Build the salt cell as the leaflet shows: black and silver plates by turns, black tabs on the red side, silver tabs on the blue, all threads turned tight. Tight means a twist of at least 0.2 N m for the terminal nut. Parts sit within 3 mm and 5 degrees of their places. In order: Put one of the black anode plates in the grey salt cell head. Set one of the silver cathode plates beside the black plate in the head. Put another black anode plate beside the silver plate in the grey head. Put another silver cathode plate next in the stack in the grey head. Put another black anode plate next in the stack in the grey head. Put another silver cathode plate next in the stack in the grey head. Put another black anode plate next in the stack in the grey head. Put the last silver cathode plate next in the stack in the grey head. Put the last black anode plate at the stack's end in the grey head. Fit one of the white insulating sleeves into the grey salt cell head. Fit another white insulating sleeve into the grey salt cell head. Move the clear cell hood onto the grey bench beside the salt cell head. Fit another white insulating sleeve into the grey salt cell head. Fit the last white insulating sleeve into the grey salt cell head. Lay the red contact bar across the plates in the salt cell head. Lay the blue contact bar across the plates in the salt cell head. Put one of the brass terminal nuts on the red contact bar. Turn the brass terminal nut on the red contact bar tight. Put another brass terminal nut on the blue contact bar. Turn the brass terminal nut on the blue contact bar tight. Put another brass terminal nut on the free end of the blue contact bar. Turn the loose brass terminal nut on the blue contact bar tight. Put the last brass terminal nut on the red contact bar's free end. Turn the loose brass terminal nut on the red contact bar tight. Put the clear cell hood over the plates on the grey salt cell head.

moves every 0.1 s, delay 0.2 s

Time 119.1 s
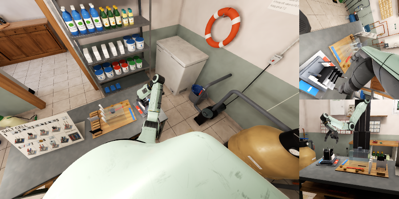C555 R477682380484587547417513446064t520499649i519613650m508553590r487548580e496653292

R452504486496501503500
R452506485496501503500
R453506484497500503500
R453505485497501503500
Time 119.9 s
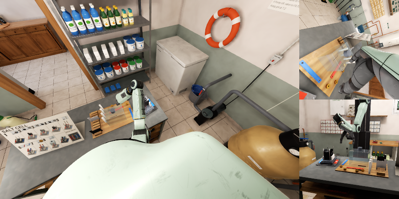C555 R434685366480590538414503449064t520499649i519613650m508553590r487548580e481658284

R452505485497502501500
R452506485497502501500
R452506485497501501500
R453505486497501500500
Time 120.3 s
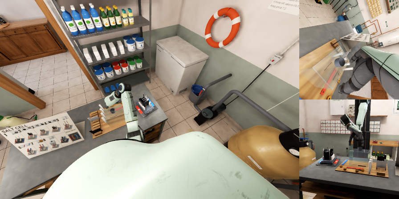C555 R413688359481592534413500451064t520499649i519613650m508553590r487548580e473658281

R452505486497501499500
R452505485497501499500
R452505485498502500500
R453505486498502500500
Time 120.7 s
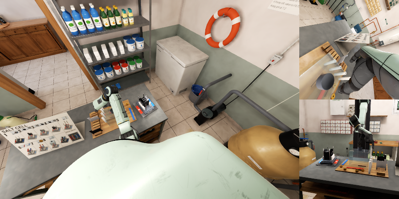C555 R392691353483594530412499453064t520499649i519613650m508553590r487548580e464656281

R456507487498502499500
R461512488498501499500
R470519491499501499500
R482525495499501499500
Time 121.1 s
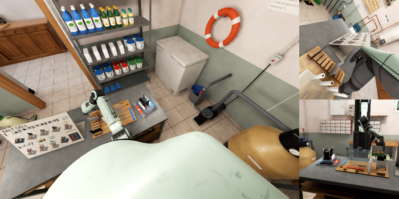C555 R372694346486595526410499456064t520499649i519613650m508553590r487548580e454652281

R492524498499501499500
R498513500
hold
hold
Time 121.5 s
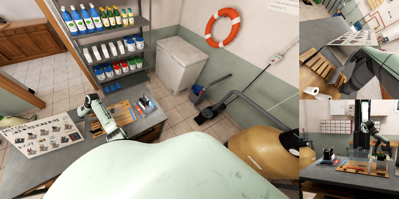C555 R365704344489596525410501457064t520499649i519613650m508553590r487548580e451651282

hold
R501509501t500502500i500498500
R501519501
R501522501t500504501i500496501m500500497r500500497
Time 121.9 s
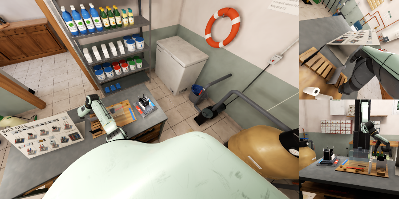C555 R365704344488596525410500457064t520499649i519613650m508553590r487548580e451651281

R501521501t500501500i500498500m499500500r499500500
R501519500t500502500i500498500m500499500r499500500
R500515499t500503500i500497500m500500498r500500498
R500508499t500499500i500501500m500500501r501500501
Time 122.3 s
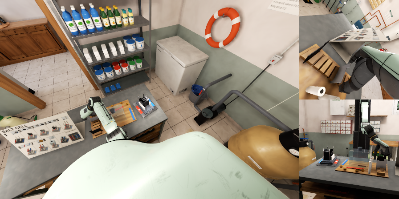C555 R365714344489596525410500457059t520503649i519609650m508553588r486548579e452651282

R500502500t499500500i500499500
Rt500499499i500502499r500500502
Rt500499500i500501500
Rt500502500i500498500
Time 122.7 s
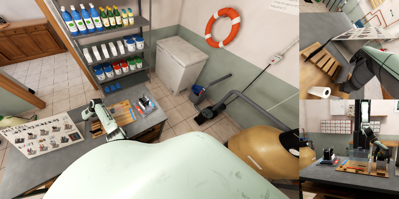C555 R365717344488596525410500457058t520503649i519609650m508552590r487548580e451651282

Rt500505500i500495500
Rt500504500i500496500
Rt500503500i500496500
Rt500504500i500495500
hold
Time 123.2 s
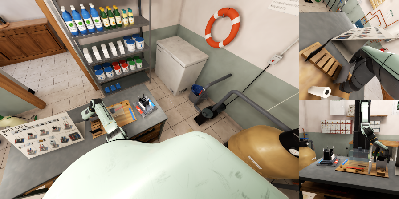C555 R365717344488596525410500457051t520507649i519604650m508552590r486548580e451651282

Rt500501500i500499500
Rt500503500i501497500m500500497r500500498
Rm501500496r500500496
Rt500505500i500495500
Rm500500496r500500496
Ri500495500m500500496
Rr500501497
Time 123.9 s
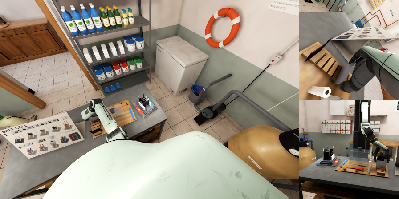C555 R365717344488596525410500457051t520508649i519603650m508552585r487548575e451651282

Rm500500498
R500499500t500506500i500493500
R500495500t500510500i501490500m500501497r500501498
R500490500m500500496r500501497
R500484500t500511500i501489500r500501497
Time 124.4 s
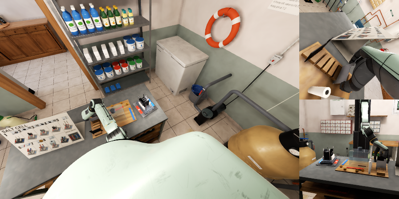C555 R365717344488596525410500457051t520508649i519603650m508553582r486549573e452651282

R500480500500501500500m500501497r500501497
R500475500500506500500
R499471499500512500500
R499468499500516500500
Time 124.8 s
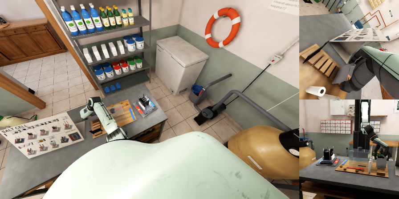C555 R365709344489596525409500459051t519508649i520602650m508553577r486551569e452652280

R499465499500518500500
R499464499500518500500
R499464500500518500500
R499464500500518500500
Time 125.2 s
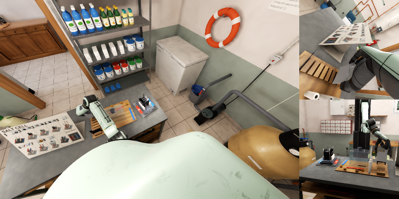C555 R365694344495596527402500482051t519508649i520602650m508554577r486551568e453655276

R500467500500517500500
R500480500500510500500
R500493500500503499500
hold
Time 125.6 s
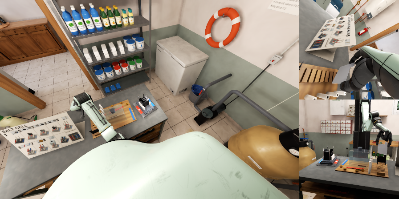C555 R365679344501596528400499508051t519508649i520602650m508554577r486551568e451655274

hold
R504486502500508500500
R509471503500516500500
R515469504500518500500
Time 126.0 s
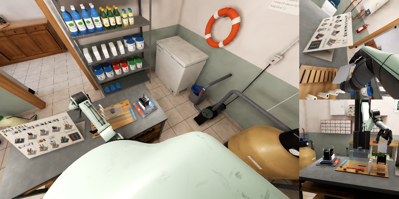C555 R366678344503596527401500511051t519508649i520602650m508554577r486551568e451654274

R521474506500518500500
R527482509500518500500
R531490510500518499500
R533497510500518499500
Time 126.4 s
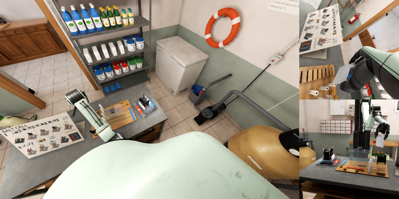C555 R374666347510596526407499538051t519508649i520602650m508554577r486551568e451655274

R534501510500519499500
R534503511500519499500t502511500i500490500m500500499r500501499
R534504511500518499500
R534505511500518499500
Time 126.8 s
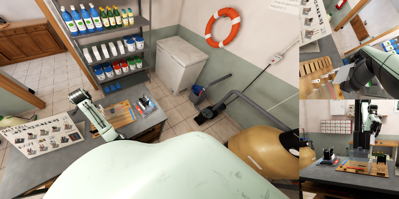C555 R387665351516596522420500559051t519508649i520602650m508554577r486551568e454656273

R534505511501519499500
R534505510501519499500
R534505510500518499500
R534505511500518499500
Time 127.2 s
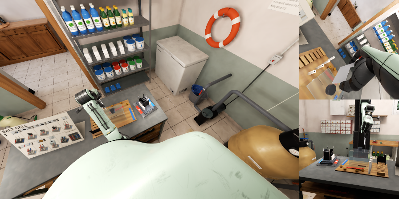C555 R404667356522596516442500582051t521508649i519603650m508554576r486552567e459659271

R534505511500518499500t499511500
R534505511500518500500
R534505511500518500500
R534505510500518499500
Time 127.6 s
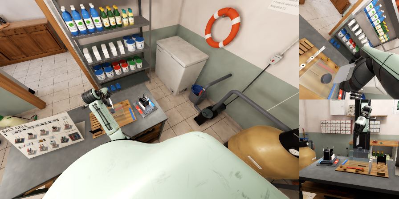C555 R417669360525596510464500593051t521508649i519603650m508554576r486552567e462660271

R534504510500518499500
R533504511500518499500
R533505511500519499500
R534505511500518499500
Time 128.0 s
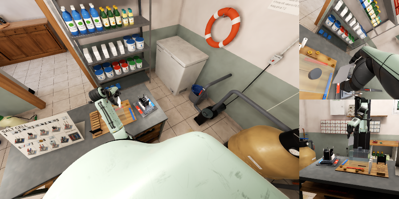C555 R435671365527596501495500600051t520509649i519603650m508554576r486552567e465660273

R534504511500518499500
R534504511500518499500
R534504511501518499500
R534504511501518499500
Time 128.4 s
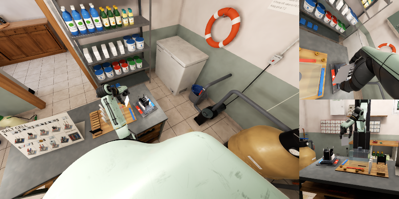C555 R448673369527596494520500598051t520509649i519603650m508554576r486552567e467659276

R534504510500518500500
R534504510500518500500
R534504511500518499500
R535505511500518499500
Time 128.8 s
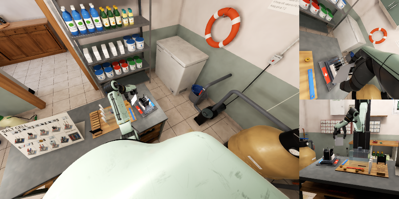C555 R465675374523596486550500587051t520509649i519603650m508554576r486552567e470656283

R534505511500518500500
R533507510500518500500
R531512510501517499500
R522524509500511499500
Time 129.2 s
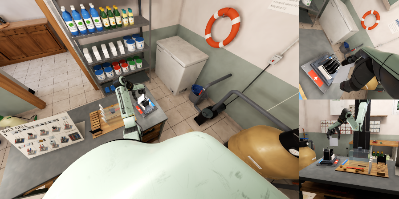C555 R480678378518596480572501569051t520509649i519603650m508554576r486552567e474653290

R511533507
R503535505
R499531503
R498519501
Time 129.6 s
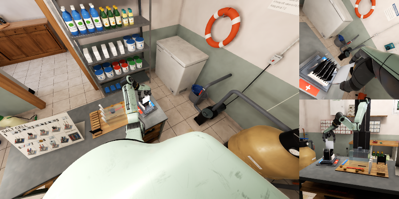C555 R488690382516596477581501558051t520509649i519603650m508554576r486552567e476652292

hold
R499500500501500500500
hold
hold
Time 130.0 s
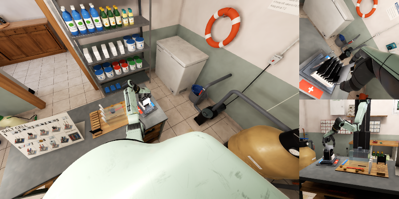C555 R488696383516596477581500559051t520509649i519603650m508554576r486552567e476652291

R500507500t499510500i502489500
R500514500
R500515500
R499511500
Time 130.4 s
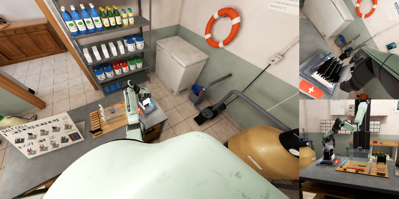C555 R488699383516596477581500559051t519509649i520603650m508554576r486552567e476653291

R499506500
hold
hold
R501507499
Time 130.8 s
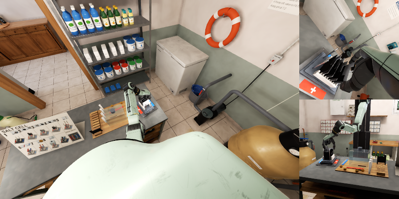C555 R488703383516596478581500559051t519508649i520603650m508554576r486552567e476653291

R501514498
R501516498
R501513499t501508500i500492500
R501508499t500503500i500497500
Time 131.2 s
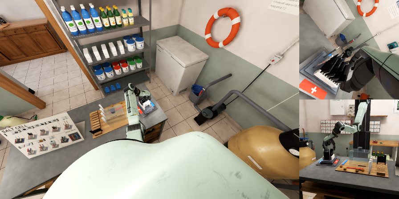C555 R488707382516596478581500559051t519508649i520603650m508554576r486552567e476653290

R500502500t500499500i500501500
hold
Rt500499500i500501500
Rt500499500i500501500
Rt500497500i500503500
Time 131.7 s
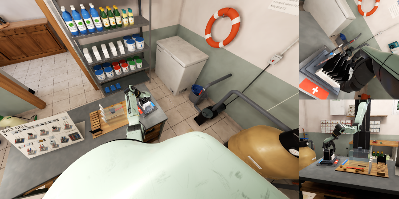C555 R488709382516596478581500559054t519506649i520605650m508554576r486552567e476653290

Rt500493500i500507500m500499504r500498503
Ri500507500m500499507r500497507
Rm500500507r500497508
Rm500500507r500498508
Rm500500506r500500506
Rm500499506r500500504
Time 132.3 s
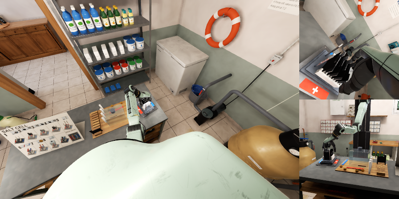C555 R488709382516596478581500559064t519500649i520612650m508553583r486549574e476654290

hold
hold
hold
R500484500500498500500
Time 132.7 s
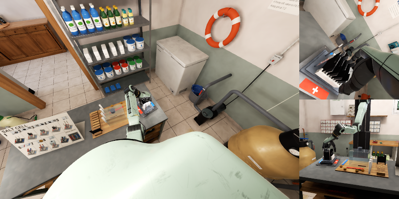C555 R488709382516596478581500559064t519499649i520612650m508552589r486548579e476654290

R499469499500496500500
R498466498500490500500
R495469496499485499500
R490471494499483499500
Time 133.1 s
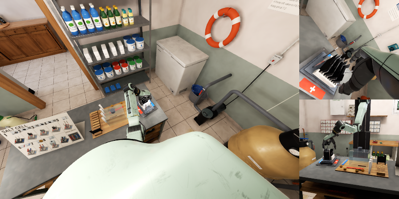C555 R488699382518596479576500565064t519499649i520612650m508552590r486548579e477655288

R485474491499482499500
R480480488499481499500
R477486485499482499500
R474492483499482500500
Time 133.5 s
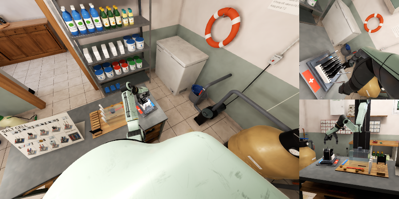C555 R482688378525596485555499584064t519499649i520612650m508552590r486548579e476659281

R473496483499482500500
R472499483499483499500
R472501482499483499500
R473502482499482500500
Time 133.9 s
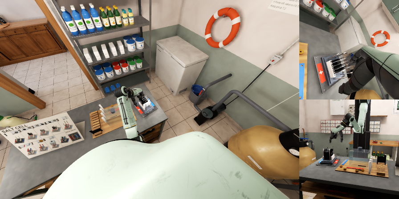C555 R470685371530595491530499595064t519499649i520612650m508552590r486548579e476662272

R473501483500482500500
R473501483500482500500
R473501482500482500500
R473501482500483499500
